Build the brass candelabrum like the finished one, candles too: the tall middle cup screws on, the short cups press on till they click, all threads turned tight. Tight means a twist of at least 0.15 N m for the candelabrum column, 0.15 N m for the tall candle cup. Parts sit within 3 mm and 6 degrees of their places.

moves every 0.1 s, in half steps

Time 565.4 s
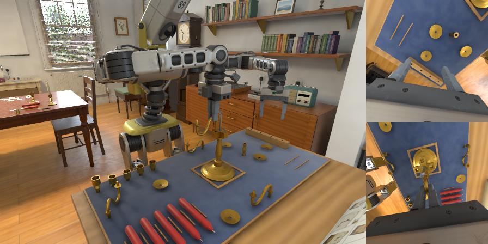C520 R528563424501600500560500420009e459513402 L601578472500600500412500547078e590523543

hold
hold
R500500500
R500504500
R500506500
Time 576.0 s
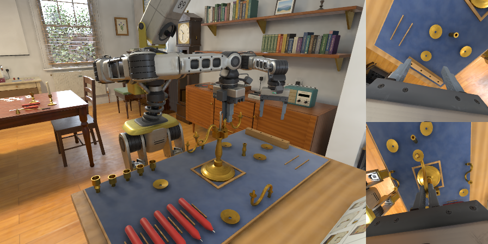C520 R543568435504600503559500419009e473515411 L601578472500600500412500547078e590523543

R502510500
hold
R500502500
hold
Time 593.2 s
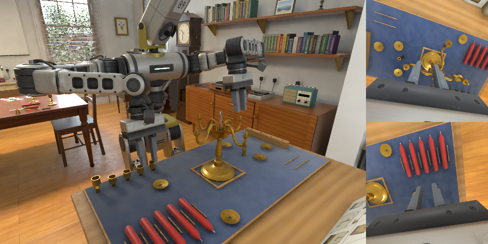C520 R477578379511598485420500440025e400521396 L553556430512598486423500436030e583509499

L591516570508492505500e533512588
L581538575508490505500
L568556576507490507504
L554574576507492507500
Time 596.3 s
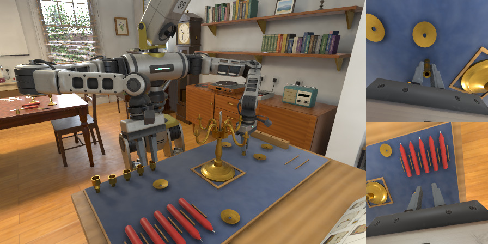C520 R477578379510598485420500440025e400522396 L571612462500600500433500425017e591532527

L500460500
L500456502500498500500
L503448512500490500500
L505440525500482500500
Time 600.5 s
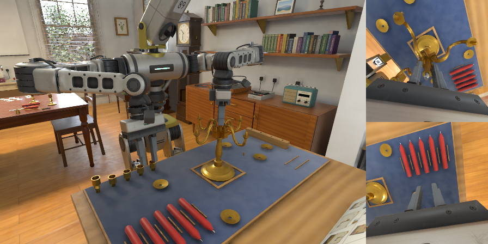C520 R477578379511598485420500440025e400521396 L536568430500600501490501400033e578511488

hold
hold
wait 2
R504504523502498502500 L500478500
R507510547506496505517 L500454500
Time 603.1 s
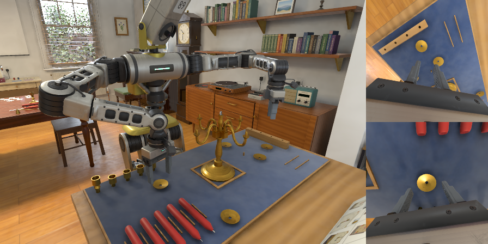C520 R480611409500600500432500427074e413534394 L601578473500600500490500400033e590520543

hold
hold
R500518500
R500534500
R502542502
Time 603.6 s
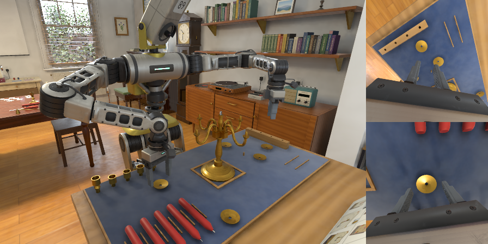C520 R480615409500600500432500427074e414536394 L601578472500600500490500400033e590520543

R502538500
R500524502
R500508500
hold
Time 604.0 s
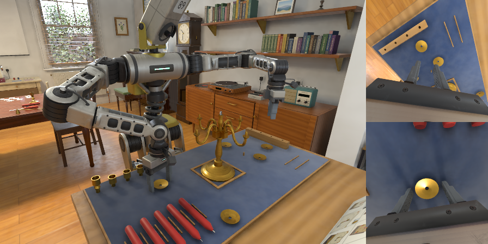C520 R480620409500600500432500427074e415539394 L601578472500600500490500400033e590520543

R500498500500500500460
R500498500500500500460
R500500500500500500460
R500500500500500500490
R500500500500500500490
R500500500500500500490
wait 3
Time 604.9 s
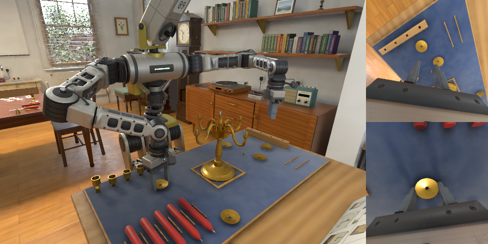C520 R480620409500600500432500427053e415539394 L601578472500600500490500400033e590520543

hold
R500486500
R500466500
R504440500500498500500
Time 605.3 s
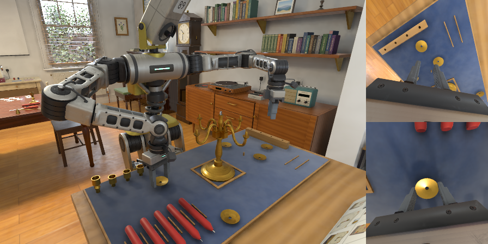C520 R480615409500600500432500427053e414537394 L601578472500600500490500400033e590520543

R510420503500496500500
R518402504500494500500e507454495
R526392505502492500500e513446493
R532390505502490498500e521446494
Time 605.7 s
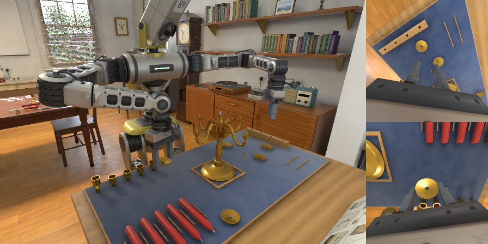C520 R484594410501600500436501423053e415528393 L601578472500600501490501400033e590520543

R538392506500488498500
R542392504500488500500
R546396505502486500500
R556404504502482498500
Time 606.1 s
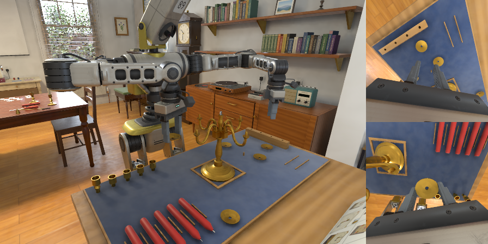C520 R494571411501600501444502417053e422518393 L601578472500600500490500400033e590520543

R566416503500480498500
R574444504500478498500
R574476506502478496500
R560504506502484496500
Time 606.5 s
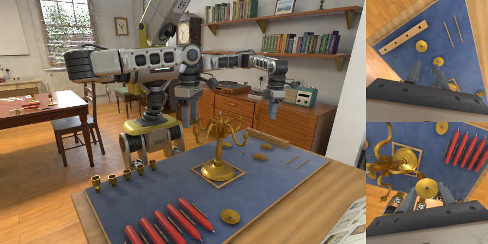C520 R509562412503600503458504409053e436513394 L601578472500600501490500400033e590520543

R542520506500490498500
R520518502
hold
R500500500
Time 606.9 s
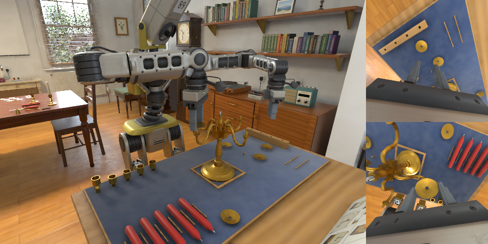C520 R513564413503600502461503408053e441514395 L601578472500600500490500400033e590520543

hold
R500500500500498500500
R500504500
R498508500
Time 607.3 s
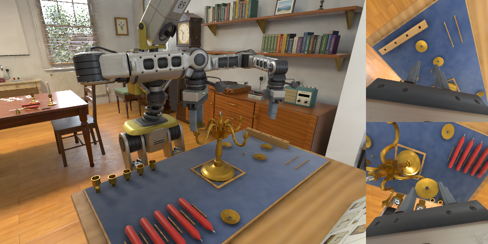C520 R513565413503600503461503408053e441514395 L601578472500600500490500400033e590520543

R498512502
R500512500
R500512500
R500512500
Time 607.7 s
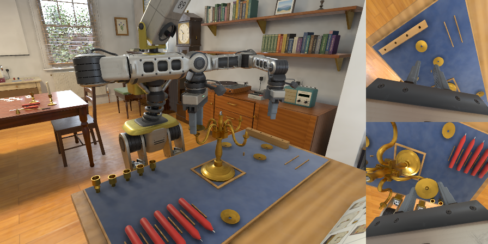C520 R512567413503600503461504408053e441515395 L601578472500600500490500400033e590520543

R500512500
R500512500
R500512500
R500510502
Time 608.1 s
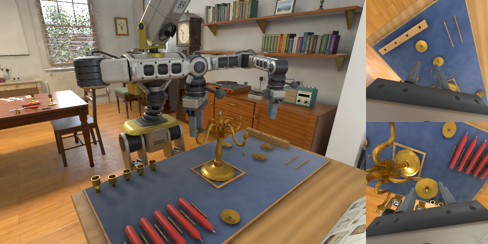C520 R512570413503600503461503408053e441517394 L601578472500600500490500400033e590520543

R500508500
hold
hold
R502500500500500500516
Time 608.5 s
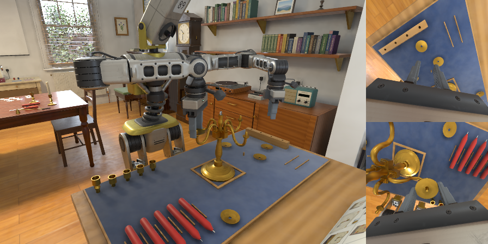C520 R512571413503600503461504408053e441517394 L601578472500600500490500400033e590520543

hold
hold
hold
R500478500 L490492485500500500507
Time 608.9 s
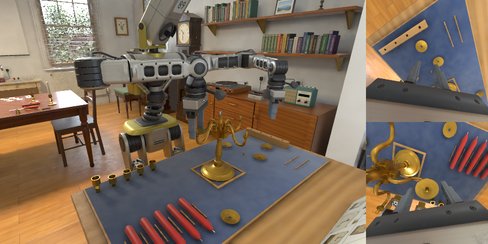C520 R513571413503600503461503408069e441517394 L601578472500600501491501400034e590520543

R496460498500502500500 L477492469500500500535
R479458486500506500500 L466516460
R457470467500510500500e456478495 L462552458500500500507
R431484445500514502500e428486492 L462584458
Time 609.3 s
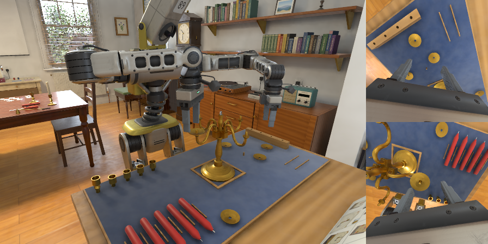C520 R507563408503600502457503410069e436513394 L594584464500600501490501400075e591521536

R413498428498518504500 L466600460
R408522420498520504500 L470606463
R414544419498520502500 L473602467
R420560421500516502500 L482582476
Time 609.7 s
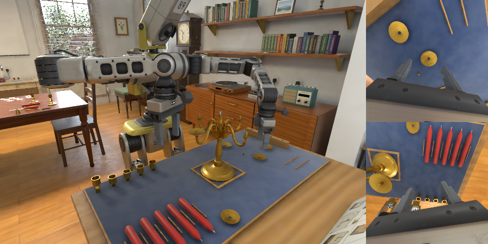C520 R488569391502600500444501417069e417516393 L587606456500600501490501400075e591528526

R427562426500514504500 L491556487
R442548442498510504500 L498528496
R458532459498506502500 L500510500
R478516480
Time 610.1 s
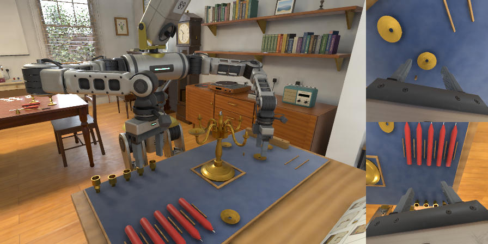C520 R476578380500600500439500421069e406521395 L587612455500600500491500400075e591531523

R493504491500502500500
hold
hold
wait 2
L500516500
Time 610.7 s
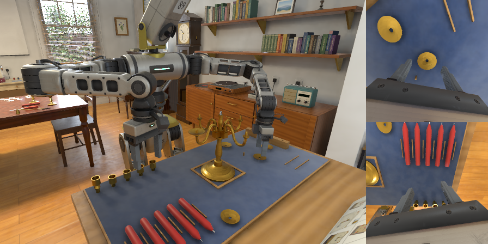C520 R476578380500600500438500421069e406521395 L587611455500600500490500400075e591531523

L500534500
L498542500
L498538498498502500500
L498524500
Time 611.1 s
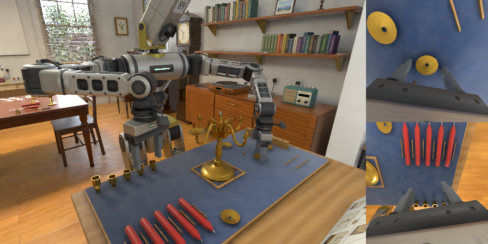C520 R476578380500600500438500421069e406521395 L587619455500600500490500401075e590535521

hold
hold
L502500500500500500460
L502500500500500500460
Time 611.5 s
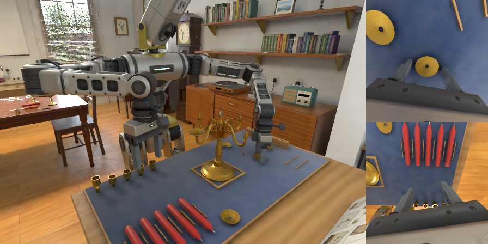C520 R476578380500600500438500421069e406521395 L586620455500600500490500401073e590535521

L500500500500500500460
L500500500500500500490
L500500500500500500490
L500500500500500500490
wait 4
L500484500
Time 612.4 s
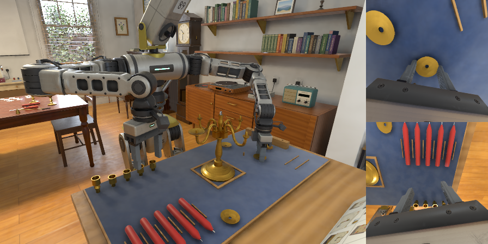C520 R476578380500600500438500421069e406521395 L587620455500600500490500401051e590535521

L498466500
L494434499500502500500e505464513
L486406497500506500500
L478384496500508500500
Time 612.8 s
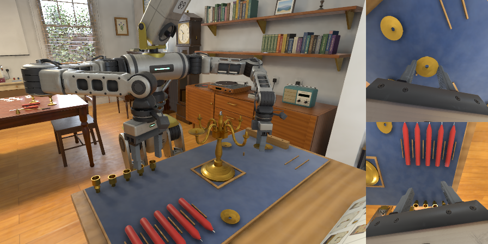C520 R476578380500600500438500421069e406521395 L585607455500600499488499401051e591529524

L472376495500510502500
L467372492500512502500
L463374492500514502500
L455378487500516502500
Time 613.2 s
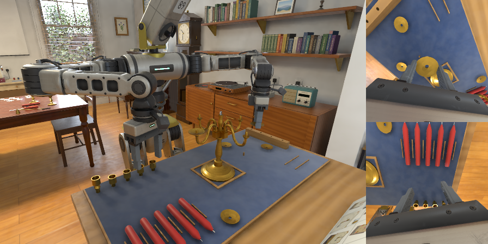C520 R476578380500600500438500421069e406521395 L577577454499600499478498402051e591520526

L445388484498518502500e494454477
L434416477498520502500
L426448474498522504500
L436490477500518504500
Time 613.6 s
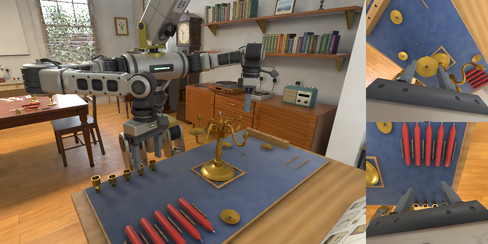C520 R476578380500600500438500421069e406521395 L563561449497600497464496407051e590513519

L452516483500512502500
L475518491500506502500
L492508497
hold
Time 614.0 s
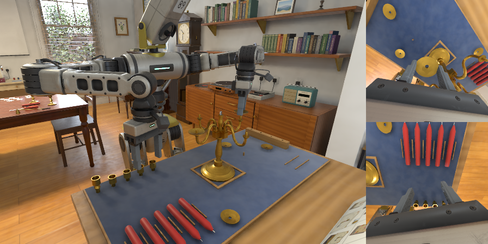C520 R476578380500600500438500421069e406521395 L559564447496600497460496408051e589513515

hold
hold
L500504500
L500508502
L500512502
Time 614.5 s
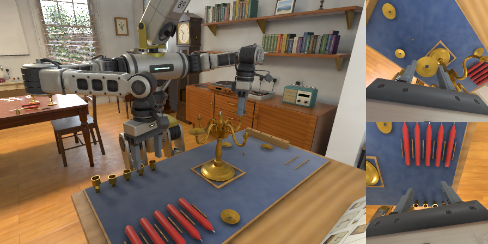C520 R476578380500600500438500421069e406521395 L559565447496600497460496408051e589514515

L500512500
L500512498
L500512500
L500512500
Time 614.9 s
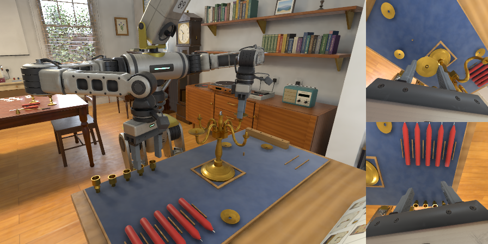C520 R476578380500600500438500421069e406521395 L559567447496600497460496408051e589515515

L500512500
L500510500
L498510500
L500508500
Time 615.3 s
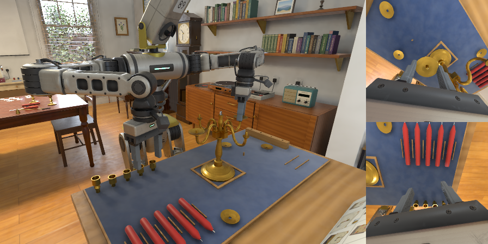C520 R476578380500600500438500421069e406521395 L559570447496600497460496408051e590516515

hold
hold
L500500500500500500518
hold
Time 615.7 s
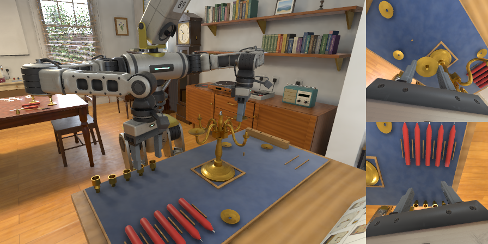C520 R476578380500600500438500421069e406521395 L559571447496600497460496408051e590516515

hold
hold
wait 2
L500480500
L498460502500502500500
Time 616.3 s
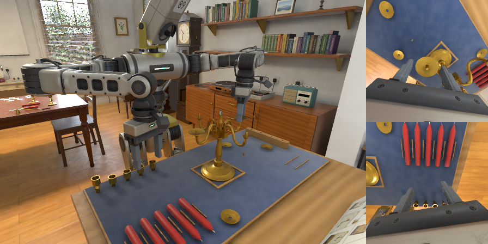C520 R476578380500600500438500421069e406521395 L559569447496600497460496408069e589515515

L488458517500510500500
L476474536500520500500
L470498557500530498500
L466520573500536498500e505504547
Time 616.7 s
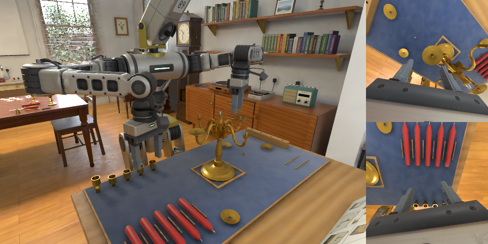C520 R476578380500600500438500421069e406521395 L554564454496600498448496415069e590514519

L476552578502538498500
L488576573502536498506
L499594566502530498500
L506600561500524498500
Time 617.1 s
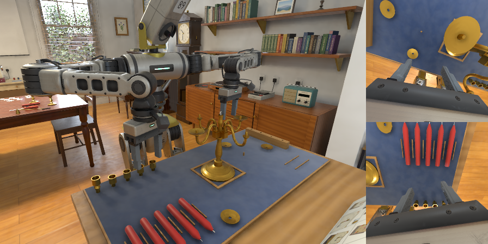C520 R476578380500600500438500421069e406521395 L551578470498600499428498431075e591520531

L510602557500520498500
L512600554500516498500
L513598550500510498500
L511590545500504498500e493520531
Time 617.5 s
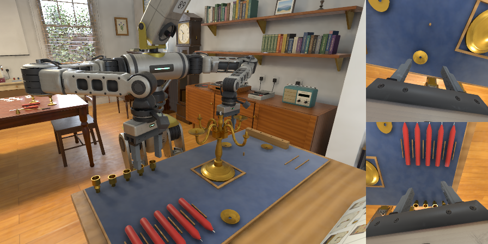C520 R476578380500600500438500421069e406521395 L554600481499600500420499440075e590528542

L509572533500502498500
L504550519
L501526508
hold
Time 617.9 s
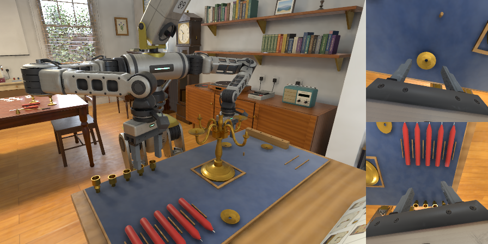C520 R476578380500600500438500421069e406521395 L555612486500600500419500441075e589531544

hold
hold
L502518500
L502534500
L502542502
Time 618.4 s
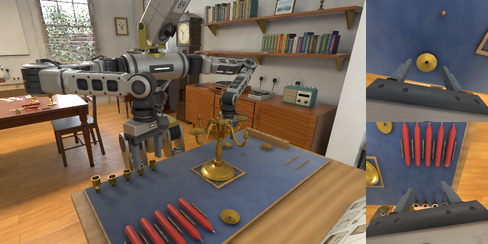C520 R476578380500600500438500421069e406521395 L555615486500600500420500441075e589532543

L500536502
L500522502
L500508500
hold
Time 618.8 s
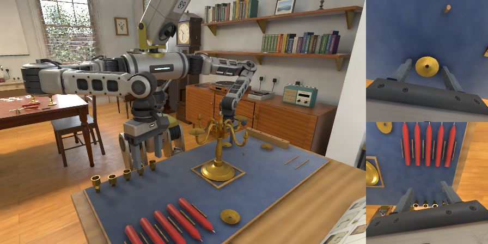C520 R476578380500600500438500421069e406521395 L555620487500600500420500441075e589534542

L500500500500500500460
L500500500500500500460
L500500500500500500460
L500500500500500500490
L500500500500500500490
L500500500500500500490
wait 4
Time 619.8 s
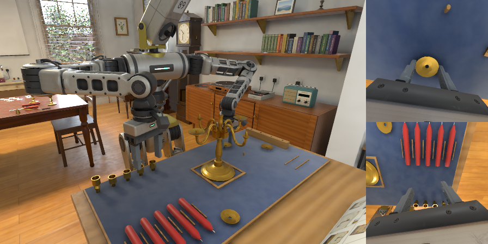C520 R476578380500600500438500421069e406521395 L555620487500600500420500441054e589534542

L500484500
L500468498
L499452488500502498500
L498438478500504498500
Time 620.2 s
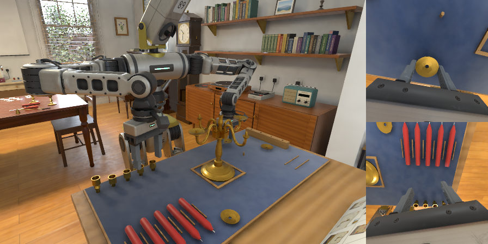C520 R476578380500600500438500421069e406521395 L555613485501600499419500441054e589532543

L495418467500508500500
L490404461500512500500e507466473
L482398458500512500500e508460459
L477396455500512498500
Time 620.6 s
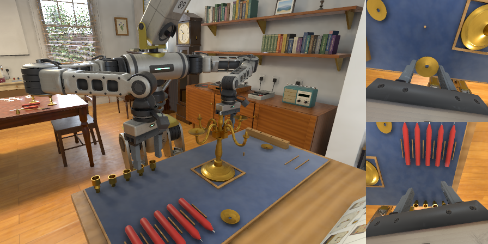C520 R476578380500600500438500421069e406521395 L552592477501600499415500448054e591525538

L468398456500514498500
R500500500 L460402458500516500500
L448408456498516500500
L438414455498516500500
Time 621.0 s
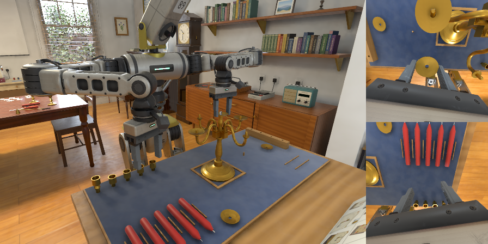C520 R476578380500600500438500421069e406521395 L544574469502600498410501457054e591517524

L427428452498518498500e478446403
L419442449500520500500
L413466451498520500500
L416490453498518500500
